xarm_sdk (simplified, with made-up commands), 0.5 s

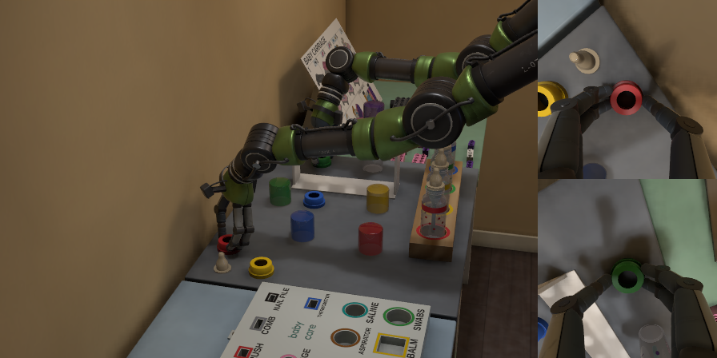R 698 -281 25, 10 -3 -99, -31 -95 -1, 39, tips 0 -29 146, 12 27 147, -12 27 147. L 792 156 25, 16 18 -97, 74 -67 0, 39, tips 0 28 146, 12 -28 147, -12 -28 147. Base. Camera 285 1402 831, 28 -85 -45, -96 -29 -5
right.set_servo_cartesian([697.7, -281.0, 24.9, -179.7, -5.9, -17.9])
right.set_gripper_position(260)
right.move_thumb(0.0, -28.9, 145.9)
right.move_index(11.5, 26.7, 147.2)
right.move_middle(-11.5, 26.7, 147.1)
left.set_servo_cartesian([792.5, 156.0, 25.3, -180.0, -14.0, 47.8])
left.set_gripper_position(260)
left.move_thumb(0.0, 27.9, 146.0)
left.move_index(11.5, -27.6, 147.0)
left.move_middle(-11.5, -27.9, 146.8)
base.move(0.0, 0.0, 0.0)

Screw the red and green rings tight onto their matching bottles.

right.set_servo_cartesian([696.6, -280.7, 47.7, -179.7, -5.9, -17.9])
right.set_gripper_position(147)
right.move_thumb(0.0, -16.9, 142.4)
right.move_index(11.5, 17.3, 144.8)
right.move_middle(-11.5, 18.3, 144.5)
left.set_servo_cartesian([778.7, 152.7, 40.7, -180.0, -14.0, 47.8])
left.set_gripper_position(146)
left.move_thumb(0.0, 15.8, 142.1)
left.move_index(11.5, -18.3, 144.1)
left.move_middle(-11.5, -18.6, 144.3)
base.move(0.0, 0.1, 0.0)
